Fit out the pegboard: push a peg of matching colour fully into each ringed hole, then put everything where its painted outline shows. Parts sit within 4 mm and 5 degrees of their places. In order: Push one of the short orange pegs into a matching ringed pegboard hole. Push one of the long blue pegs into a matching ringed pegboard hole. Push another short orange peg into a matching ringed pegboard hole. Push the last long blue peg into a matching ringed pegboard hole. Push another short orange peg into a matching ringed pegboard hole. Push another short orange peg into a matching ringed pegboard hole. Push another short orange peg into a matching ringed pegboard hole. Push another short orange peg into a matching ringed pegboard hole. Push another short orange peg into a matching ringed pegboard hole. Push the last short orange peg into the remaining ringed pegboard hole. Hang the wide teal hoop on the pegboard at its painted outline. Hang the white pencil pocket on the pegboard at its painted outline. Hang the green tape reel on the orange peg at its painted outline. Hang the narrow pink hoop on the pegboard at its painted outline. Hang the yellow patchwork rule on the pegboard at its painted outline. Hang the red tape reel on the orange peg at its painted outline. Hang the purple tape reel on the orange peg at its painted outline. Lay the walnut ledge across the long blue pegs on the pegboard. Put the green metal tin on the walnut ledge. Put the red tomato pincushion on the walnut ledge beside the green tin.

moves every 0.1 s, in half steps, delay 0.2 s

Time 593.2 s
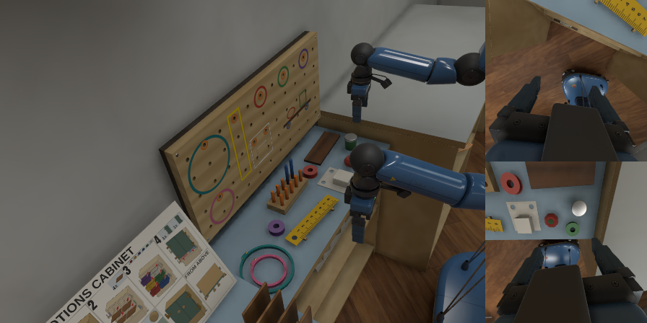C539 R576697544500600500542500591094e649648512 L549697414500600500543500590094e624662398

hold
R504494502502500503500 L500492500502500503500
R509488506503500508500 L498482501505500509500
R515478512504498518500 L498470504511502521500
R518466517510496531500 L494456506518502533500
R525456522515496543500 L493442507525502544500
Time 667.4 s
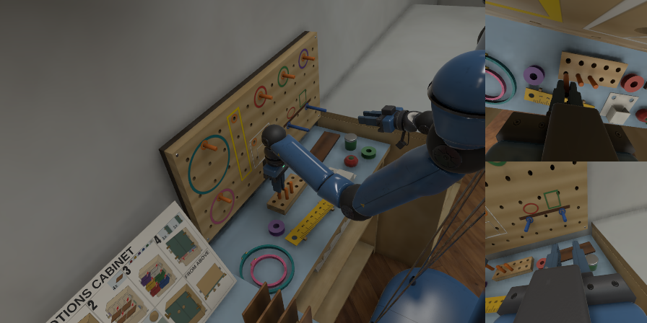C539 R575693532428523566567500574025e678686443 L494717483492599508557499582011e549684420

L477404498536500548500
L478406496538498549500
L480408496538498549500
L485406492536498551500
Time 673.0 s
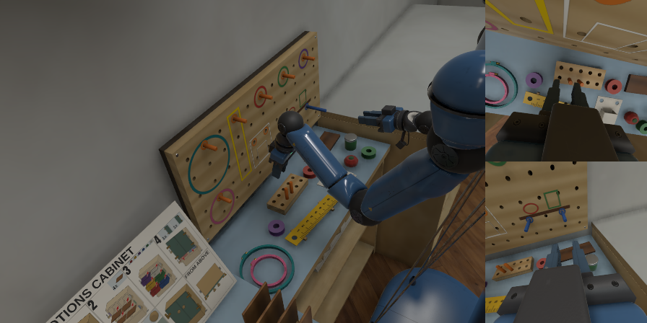C539 R575693532428524566567500574025e678686443 L497713488484598510556500583025e551683424

L511540504492502488500
L506520500
hold
hold
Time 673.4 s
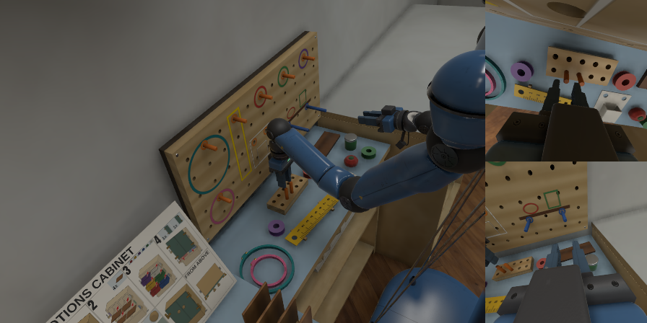C539 R575693532428524566567500574025e678686443 L500725490500600500557500582025e548680427

hold
L500512500
L500526500
L500536500
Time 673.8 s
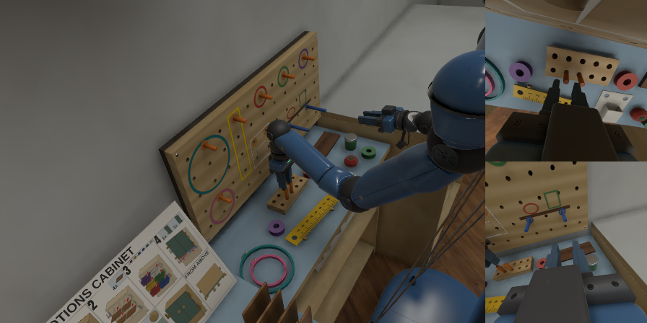C539 R575693532428523566567500574025e678686443 L501725489500600500557500582025e549680427

L502540499
L502536499
L500524500
L500510500
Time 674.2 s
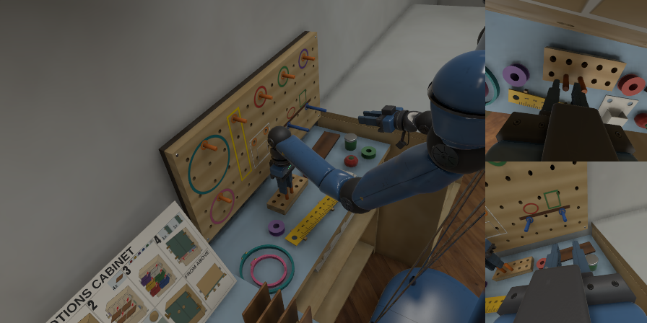C539 R575693532428523566567500574025e678686443 L501733489500600500557500582025e549681426

L500502500
hold
L500498500500500500475
L500500500
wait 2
